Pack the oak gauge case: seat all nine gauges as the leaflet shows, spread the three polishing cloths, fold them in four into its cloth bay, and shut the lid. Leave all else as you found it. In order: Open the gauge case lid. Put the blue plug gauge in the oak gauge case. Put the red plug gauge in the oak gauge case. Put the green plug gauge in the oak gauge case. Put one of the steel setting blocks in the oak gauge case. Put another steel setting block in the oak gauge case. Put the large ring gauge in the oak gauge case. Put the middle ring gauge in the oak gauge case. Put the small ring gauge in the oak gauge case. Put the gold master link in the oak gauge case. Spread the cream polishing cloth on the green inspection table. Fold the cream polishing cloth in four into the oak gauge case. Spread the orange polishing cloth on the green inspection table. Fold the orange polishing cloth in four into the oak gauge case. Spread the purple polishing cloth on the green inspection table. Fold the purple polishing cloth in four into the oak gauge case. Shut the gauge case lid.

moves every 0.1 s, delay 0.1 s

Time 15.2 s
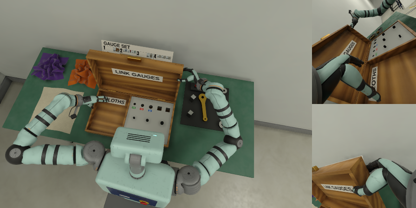C569 R529708366407534515520512597053t513512605i517578607m503575605e597734284 L417744342524597509410526464081t513510603i518411604m503410605e352699267

R496495472513499498500
R496496472513499497500
R496498472512499497500
R496499473512499498500
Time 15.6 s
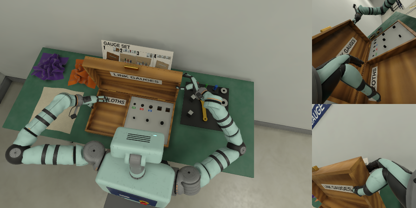C569 R527706355408534521519492598053t513511605i517578607m503574605e601737277 L417744342524597509410526464081t513510603i518411604m503410605e352699267

R496500473512499498500
R496501474512500498500
R497502477511500498500t498516498m501486498
R498502481509499498500
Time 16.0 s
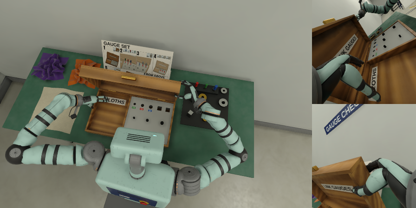C569 R525707345410533527519473595053t513511605i517577607m503574605e604743269 L417744342524597509410526464081t513510603i518411604m503410605e352699267

R499502486506499499500
R499501490504499500500
R500500494
hold
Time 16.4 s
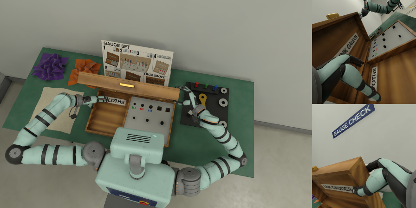C569 R524708339410532530518463591053t513510605i517577607m504573606e604747265 L417744342524597509410526464081t513510603i518411604m503410605e352699267

hold
R502498502499500500500
R503497506497500500500
R504496511494500501500
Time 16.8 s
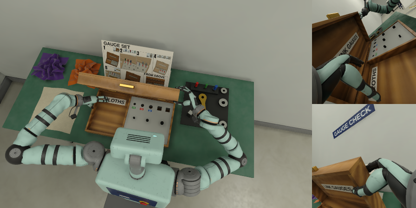C569 R524708339410532530518464592053t513509605i518576608m504573606e604747265 L417744341524597509410526464081t513510603i518411604m503410605e352699267

R504496515492500502500t499519497i500497500m500489498e497491512
R505496519490500502500e496489515
R506496522488500502500
R506497524488500502500
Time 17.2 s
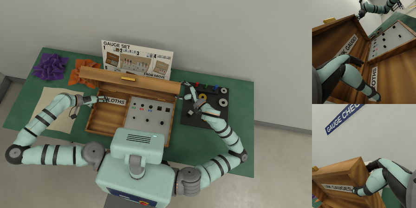C569 R525707346409533525518477596052t513510605i518576607m504574605e604743270 L417744342524597509410526464081t513510603i518411604m503410605e352699267

R506498524488500502500
R506499524488500502500
R506500523488500503500
R506501523487500503500t498516497i500496501m501487498
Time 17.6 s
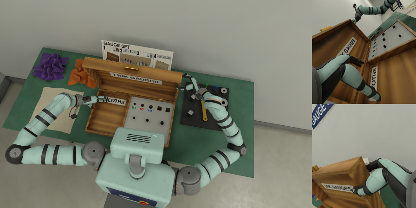C569 R527707358408534519519496598052t513511605i518576607m503574605e601737277 L417744342524597509410526464081t513510603i518411604m503410605e352699267

R506503523488500502500
R506504522488501502500
R506505522488501502500
R506506522488500502500
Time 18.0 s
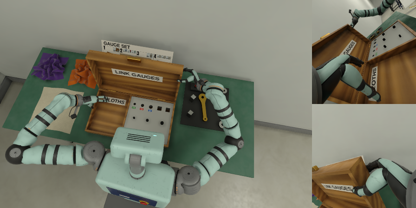C569 R529709368407534513519516597053t513511604i518578607m504574605e597732284 L417744342524597509410526464081t513510603i518411604m503410605e352699267

R505507521488500503500
R505506517490500502500
R504505513492500501500
R503504509494500501500
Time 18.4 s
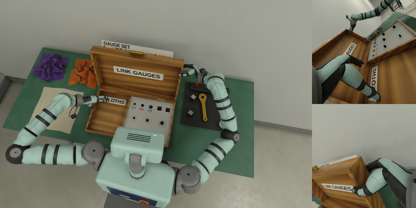C569 R531712377406533506518533593053t513511604i518578607m504574605e592729291 L417744342524597509410526464081t513510603i518411604m503410605e352699267

R502502505496500501500
R501500501498500501500
hold
hold
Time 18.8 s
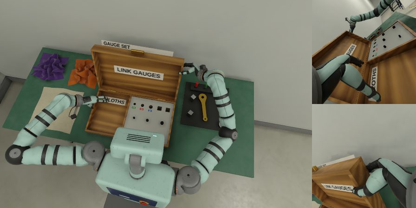C569 R532714380405532505518538591053t513510604i518577607m504573605e589728294 L417744341524597509410526464081t513510603i518411604m503410605e352699267

R501499500t499513499i500496500m500491499
Rt500505500i500499500m500497500
Rt500501500i500502500m500501500
Rt500499500i500503500m500502500
R501499499t500499500i500503500m500503500
Rt500499500i500502500m500503500
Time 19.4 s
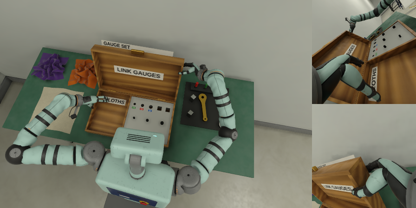C569 R532714380405532505517538591057t513507604i518578607m504574605e589728294 L417744342524597509410526464081t513510603i518411604m503410605e352699267

Rt500495500i500503499m500506500
Rt500485499i500507498m500510500
Rt500485499i500508498
Rt500491499
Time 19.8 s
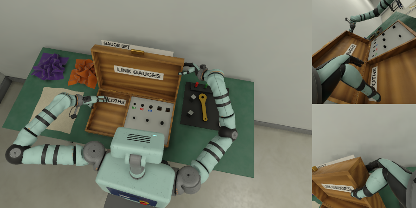C569 R532714380405532505517538591068t513501605i518581606m504580605e589728294 L417744342524597509410526464081t513510603i518411604m503410605e352699267

Rt500499500i500504499m499502500
hold
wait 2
R507496498
R514494498i500499500
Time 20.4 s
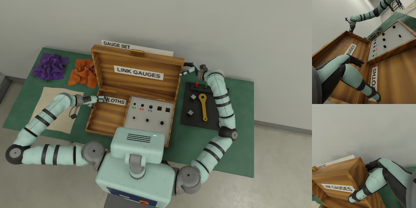C569 R532714380405532505517538591081t513493604i518588604m503586605e589728294 L417744342524597509410526464081t513510603i518411604m503410605e352699267

R520492498i500497501
R525491497500500499500
R528494497500499495500
R527498496501499491500
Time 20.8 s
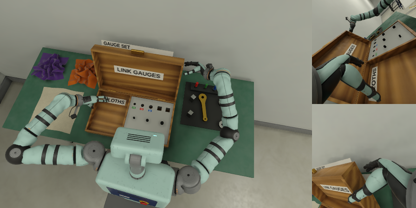C569 R540711380405532505517538591081t513493604i518586605m503586605e591726293 L417744342524597509410526464081t513510603i518411604m503410605e352699267

R524501496501498488500
R522504496501497486500
R521505496501497484500
R520504496501497484500
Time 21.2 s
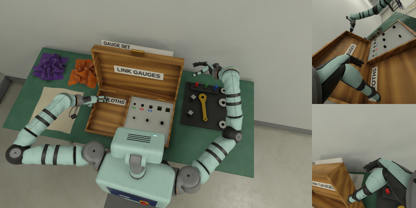C569 R551713379412548502520534592080t513493604i518585605m503586605e592722292 L417744342524597509410526464081t513510603i518411604m503410605e352699267

R520504496502497485500
R520505495502498485500
R520506495501498484500
R520505496501497485500
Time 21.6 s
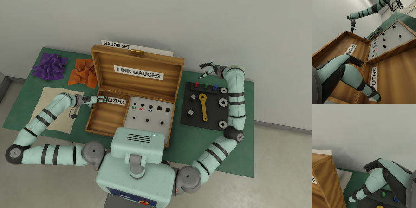C569 R561716377426567500524526594080t513493604i518585605m503586605e592719291 L417744342524597509410526464081t513510603i518411604m503410605e352699267

R520505496501497485500
R520507496501497484500
R519511497502497484500
R518515497502497485500
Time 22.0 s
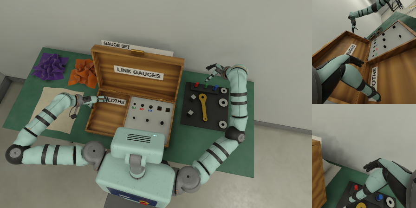C569 R570720376443582498525519595080t513493604i518585605m503586605e593716290 L417744342524597509410526464081t513510603i518411604m503410605e352699267

R518518498501497485500
R518519498501497485500
R518520498501498485500
R517520499501498485500
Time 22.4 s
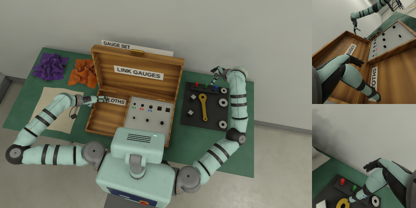C569 R579729376464593498523511597080t513493604i518585605m503586605e595719288 L417744342524597509410526464081t513510603i518411604m503410605e352699267

R517520499501497485500
R516519498502497485500
R515517498502497486500
R513514498501498489500
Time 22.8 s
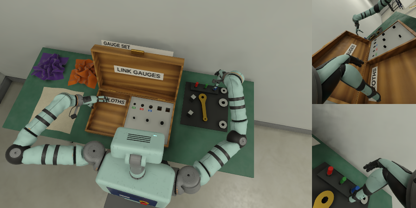C569 R587738376486599499521504598080t513493604i518585605m503586605e597723285 L417744342524597509410526464081t513510603i518411604m503410605e352699267

R509510498500499492500
R506507499500499495500
R503503499501499497500
hold
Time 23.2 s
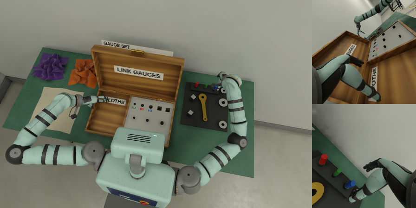C569 R592744375499600499519501598080t513493604i518585605m503586605e598725284 L417744342524597509410526464081t513510603i518411604m503410605e352699267

R500498499500500500500
hold
hold
R500501498t500504500i500499500m500498500
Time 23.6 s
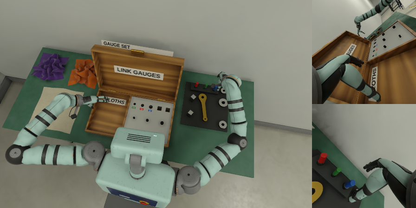C569 R593744376500600500519500598080t513493604i518585605m503586605e598725284 L417744342524597509410526464081t513510603i518411604m503410605e352699267

R500504498t500510500i500493500m500492500
R500507499t500513500i500490500m500488500
R500510499t500512500i500490500m500488500
R500514499t500511500i500490500m500488500
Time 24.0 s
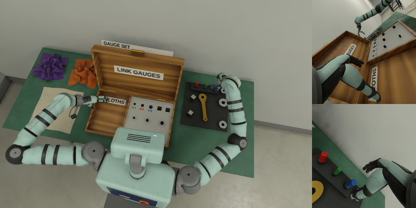C569 R593746375500600500519500598065t513502604i518579606m503579605e598727283 L417744342524597509410526464081t513510603i518411604m503410605e352699267

R500516499i500490500m500495500
R500517500i500497500m500495500
R500516500i500496500m500496500
R500515499t500503500i500499500m500498500
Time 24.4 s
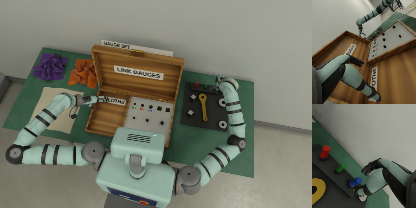C569 R592754376500600500519500598044t513512604i518568606m503569605e599730282 L417744342524597509410526464081t513510603i518411604m503410605e352699267

R500512498t500510499i500494499m500497499
R500508499t500501500i500498500m500499500
R500505499t500498500
hold
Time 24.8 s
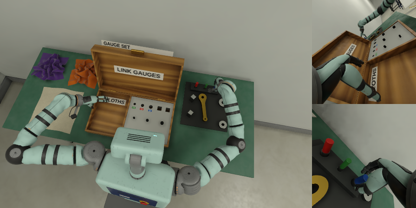C569 R592760376500600500519500598035t513518604i518564605m503566605e599733282 L417744342524597509410526464081t513510603i518411604m503410605e352699267

Ri500501500
hold
hold
Rt500505500i500494500m500495500
hold
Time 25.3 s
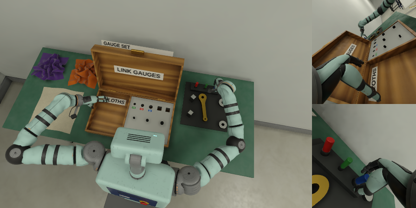C569 R592760376500600500519500598040t513513604i518566606m503566605e599734282 L417744342524597509410526464081t513510603i518411604m503410605e352699267

Ri500494500m500495500
Rt500504500i500493500m500495500
Rt500504500i500493500m500495500
Ri500493500m500494500
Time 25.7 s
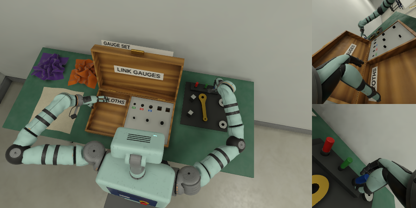C569 R592760376500600500519500598027t513519604i518557606m503559606e599734282 L417744342524597509410526464081t513510603i518411604m503410605e352699267

Rt500504500i500493500m500494500
Rt499504500i500493500m500494500
Rt499504500i500493500m500494500
Rt500504500i500492499m500494500
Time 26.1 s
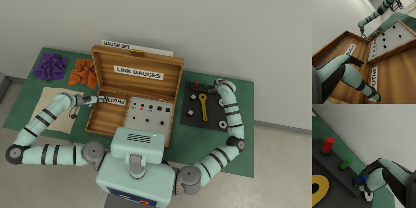C569 R592760376500600500519500598016t513523605i518549606m503552606e599734282 L417744342524597509410526464081t513510603i518411604m503410605e352699267

Rt500499500i500498499m500494500
Rm500494500
Rt501508498i499493498m500498499
Rt502518495i499488496m500497497
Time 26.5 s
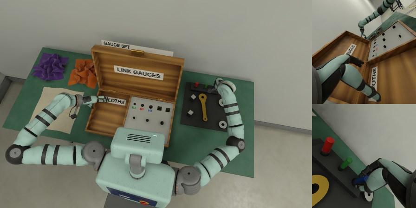C569 R592760376500600500519500598013t512521605i518547606m503547606e599734282 L417744342524597509410526464081t513510603i518411604m503410605e352699267

Rt502521494i499486495m501496497
Rm501495497
Ri498486494m501494497
hold
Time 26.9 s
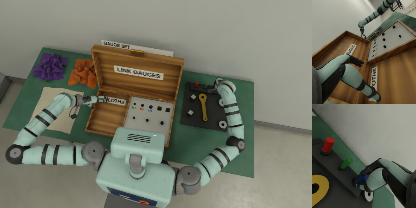C569 R592760376500600500519500598010t513524604i519546606m504548606e599734282 L417744342524597509410526464081t513510603i518411604m503410605e352699267

Rt502519494
hold
hold
R501496499t503520493i499485494m500493497
R501493499t503521493
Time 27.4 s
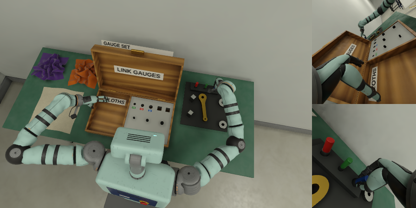C569 R592760376500600500519500598010t512524605i517546606m504548606e599734282 L417744342524597509410526464081t513510603i518411604m503410605e352699267

R500490499i500484493m500493496
R500487498t502522492i502483493
R500485498
R500486498t501525490i502481492
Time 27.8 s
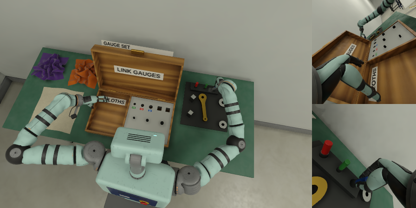C569 R593757376500600500519500598010t513524605i514546606m503547605e599732282 L417744342524597509410526464081t513510603i518411604m503410605e352699267

R500489499t501526490i502481491m501493497
R500491499
Ri498486493m501490495
Ri498492497m501485493
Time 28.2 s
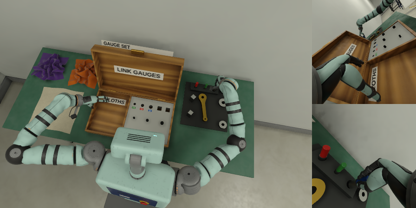C569 R593753376500600500519500598005t511527604i519539604m503551606e599730283 L417744342524597509410526464081t513510603i518411604m503410605e352699267

Rt503518493i498493497m501482491
hold
R499497499t504519493i499492496m501481491
R499491499t504521492i498491495m501479490
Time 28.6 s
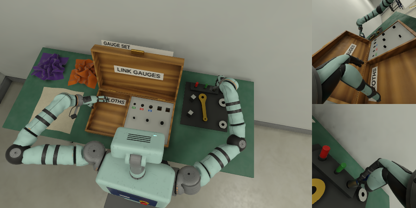C569 R593753376500600500519500598002t510529603i517534602m503553607e599730283 L417744342524597509410526464081t513510603i518411604m503410605e352699267

R500485498
R499478496
R495474494t506523491i499494496
R489475488
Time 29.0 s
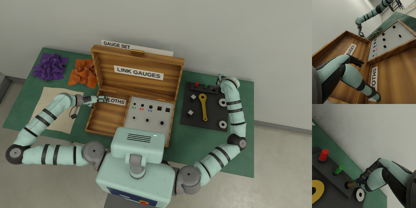C569 R592747376500600500519500598001t510528604i517532601m503551607e599727283 L417744342524597509410526464081t513510603i518411604m503410605e352699267

R482478482t506522491i499493496m502482491
R474486476
R468494471
R466497468t504523491i499491495m505483492
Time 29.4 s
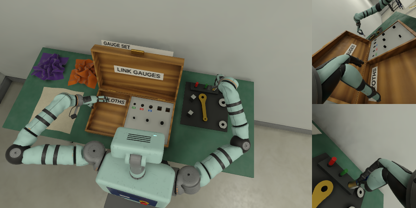C569 R585739369501600500519500598000t511528604i517533602m499550607e601723280 L417744342524597509410526464081t513510603i518411604m503410605e352699267

R465498467
R465499468
R465499468m505481491
R465499468
